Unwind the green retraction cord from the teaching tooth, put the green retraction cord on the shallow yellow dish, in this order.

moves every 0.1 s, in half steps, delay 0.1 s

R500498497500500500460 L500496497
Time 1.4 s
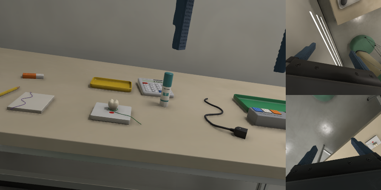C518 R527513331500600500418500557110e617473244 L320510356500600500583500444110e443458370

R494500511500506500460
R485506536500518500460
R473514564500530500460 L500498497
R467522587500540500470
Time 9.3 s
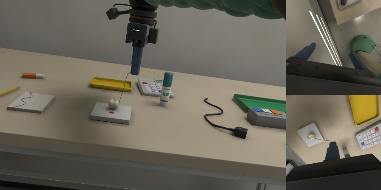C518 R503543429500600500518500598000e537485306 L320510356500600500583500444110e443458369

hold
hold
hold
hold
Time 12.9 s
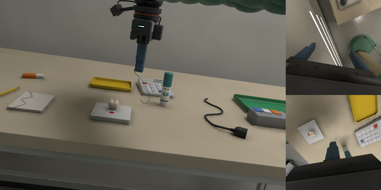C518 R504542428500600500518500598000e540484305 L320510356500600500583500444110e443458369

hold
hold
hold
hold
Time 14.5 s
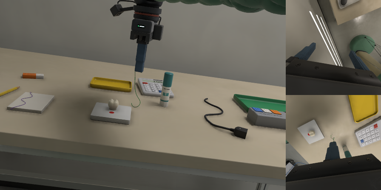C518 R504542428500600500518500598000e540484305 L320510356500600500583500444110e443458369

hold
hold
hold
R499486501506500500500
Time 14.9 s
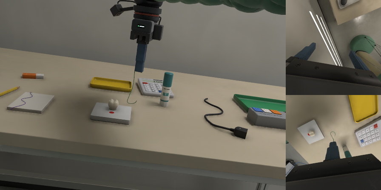C518 R504542428500600500518500598000e540484305 L320510356500600500583500444110e443458369

R493474510511498503500
R487462524520494503500
R479460536527492505500
R469460552534490507500
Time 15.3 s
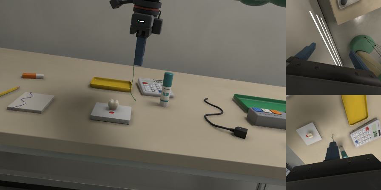C518 R502537432499599510515490598000e542482304 L320510356500600500583500444110e443458369

R464468564538488505500
R457476574541488505500
R457484577542490504500
R458494578542490504500
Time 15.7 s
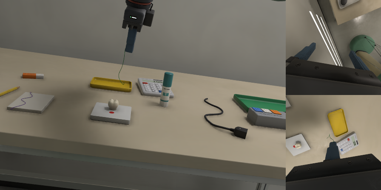C518 R495531446493594535508466594000e539481305 L320510356500600500583500444110e443458370

R460500574541490503500
R466506563537490501500
R470508550531492501500
R481506532523496501500
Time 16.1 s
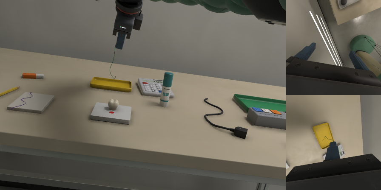C518 R487533461488581557503443582000e532486307 L320511356500600500583500444110e443458369

R487506518517498500500
R494500506
hold
hold
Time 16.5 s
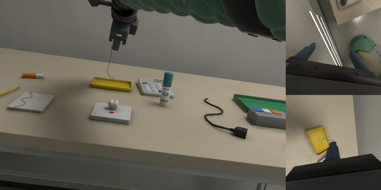C518 R485534465487576564502436577000e529489308 L320510356500600500583500444110e443458369

R500496494
hold
hold
R500494494
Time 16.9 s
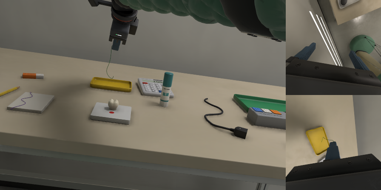C518 R484534465487576564502436576000e529489308 L320510356500600500583500444110e443458369

hold
hold
hold
hold
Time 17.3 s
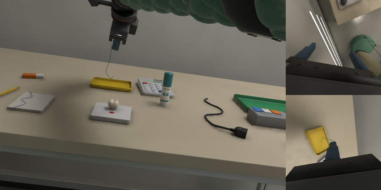C518 R484534465487576564502436576000e529489308 L320510356500600500583500444110e443458369

hold
hold
hold
hold
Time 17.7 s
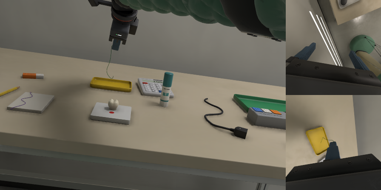C518 R484534465487576564502436576000e529489308 L320510356500600500583500444110e443458369

hold
hold
hold
hold
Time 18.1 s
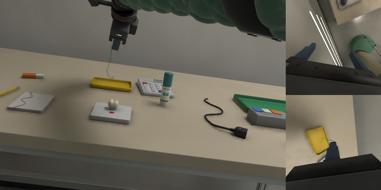C518 R484534465487576564502436576000e529489308 L320510356500600500583500444110e443458369

R499512496
R500528497
R503544497501498501500
R511548495
R519554493
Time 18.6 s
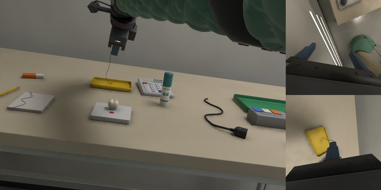C518 R484540466487575564502435576000e528492308 L320510356500600500583500444110e443458369

R521548496
R523548495
R521546493
R520540492
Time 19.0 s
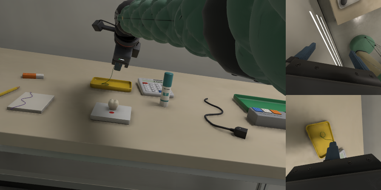C518 R488551466486575564502435576000e528498307 L320510356500600500583500444110e443458369

R513530493
R509518495
R502508493
R500500492
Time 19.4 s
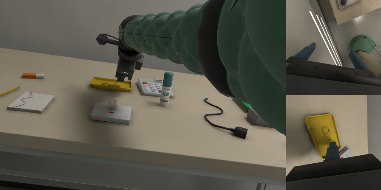C518 R491559466486575564501435576000e527503307 L320510356500600500583500444110e443458369

hold
hold
hold
hold
hold
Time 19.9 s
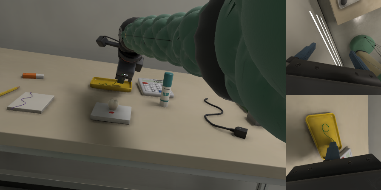C518 R491560466486575564502435576000e527503307 L320510356500600500583500444110e443458369

hold
R499492493
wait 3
R502494493500500500520
hold
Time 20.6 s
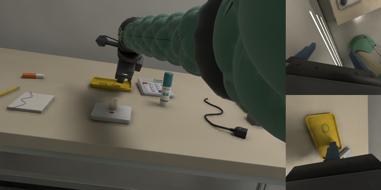C518 R491560466486575564501435576000e527503307 L320510356500600500583500444110e443458369

hold
hold
R500486489
R502474479
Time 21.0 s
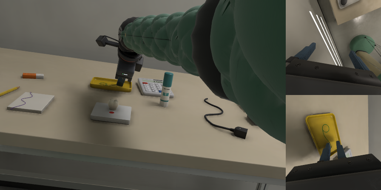C518 R491560466486576564501436576020e526503307 L320510356500600500583500444110e443458369

R502452468501500499513
R501428455
R497408450500500500500
R493402452
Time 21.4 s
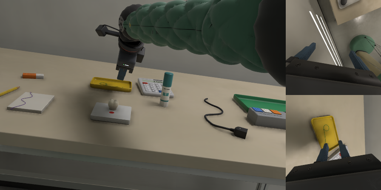C518 R492550460487575565501435576033e539498305 L320510356500600500583500444110e443458369

R487408460
R487428471
R491452481
R496476490
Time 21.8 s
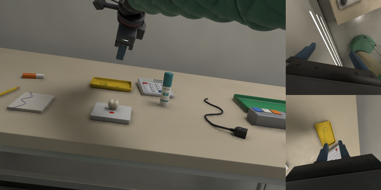C518 R489534453487575565501435576033e549488302 L320510356500600500583500444110e443458370

hold
hold
hold
hold
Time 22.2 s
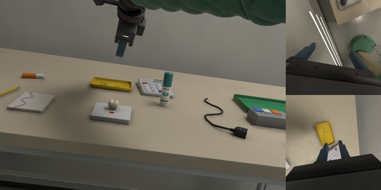C518 R489533453487575564502435576033e550487302 L320510356500600500583500444110e443458369

hold
hold
hold
hold
